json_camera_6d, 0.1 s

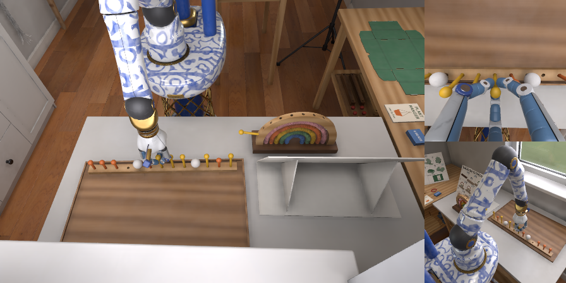R -174 58 917, 4 60 80, -87 -38 33, 5, tips 0 -11 147, 10 5 148, -9 5 148. Base. Camera 836, -4 -59 -81
{"arm": {"position": [-0.174, 0.058, 0.917], "rotation": [-0.498, 0.707, -0.502, -0.866, -0.378, 0.328], "gripper": 0.005, "thumb": [0.000, -0.011, 0.147], "index": [0.010, 0.005, 0.148], "middle": [-0.009, 0.005, 0.148]}, "base": [0.000, 0.000, 0.000]}

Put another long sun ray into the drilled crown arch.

{"arm": {"position": [-0.174, 0.058, 0.917], "rotation": [-0.498, 0.707, -0.502, -0.866, -0.378, 0.327], "gripper": 0.000, "thumb": [0.000, -0.007, 0.144], "index": [0.003, 0.002, 0.143], "middle": [-0.003, 0.001, 0.143]}, "base": [0.000, 0.000, 0.000]}
